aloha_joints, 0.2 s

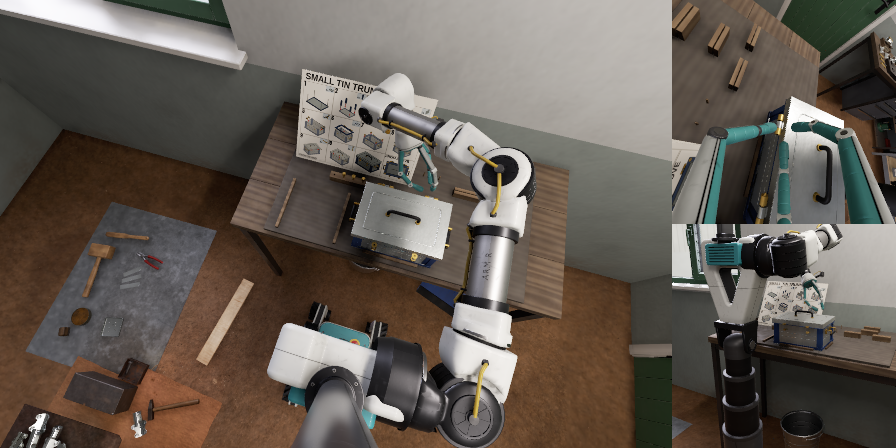R joints 105 3 -120 71 115 -109 -110, 560 -111 179, -33 -56 -76, -94 25 23, 26, tips 0 -20 199, 17 10 200, -17 10 200. Torso joints 402. Base. Camera 44 13 1051, 34 11 -93, 29 -96 0
[1.837, 0.045, -2.091, 1.240, 2.008, -1.901, -1.915, 0.15, 0.000, -0.020, 0.199, 0.017, 0.010, 0.200, -0.017, 0.010, 0.200, 0.402, 0.000, 0.000, 0.000]

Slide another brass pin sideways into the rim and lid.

[1.822, 0.058, -2.006, 1.198, 2.051, -1.818, -1.942, 0.15, 0.000, -0.019, 0.200, 0.017, 0.010, 0.200, -0.017, 0.009, 0.200, 0.402, 0.000, 0.000, 0.000]
